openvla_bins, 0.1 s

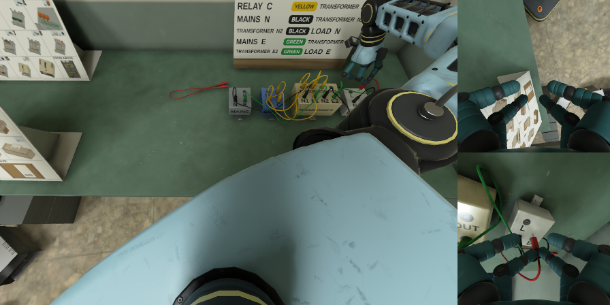R 486 -268 634, 33 56 76, 86 -50 -1, 32, tips 19 -24 109, 19 24 109, -19 14 131, -19 -2 126. L -502 17 283, 0 38 92, -23 90 -37, 32, tips 19 24 109, 19 -24 109, -19 -17 131, -19 17 131. Base. Head -34 68. Camera 594, 0 -38 -93

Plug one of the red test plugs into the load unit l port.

128 128 128 128 128 128 74 128 128 128 128 128 128 128 128 128 128 128 128 128 128 128 128 128 128 73 128 128 128 128 128 128 128 128 128 128 128 128 128 128 128 128 128
